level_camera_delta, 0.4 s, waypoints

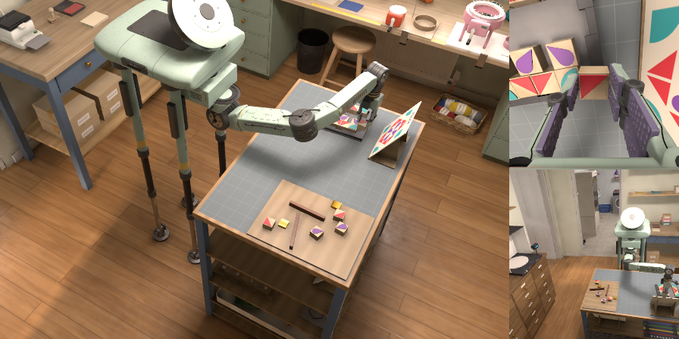R 488 1374 1486, -1 100 0, 80 1 -59, 35. Base. Camera 1455, 2 75 66, 100 -2 0

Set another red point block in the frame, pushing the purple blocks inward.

R517500535500477499495
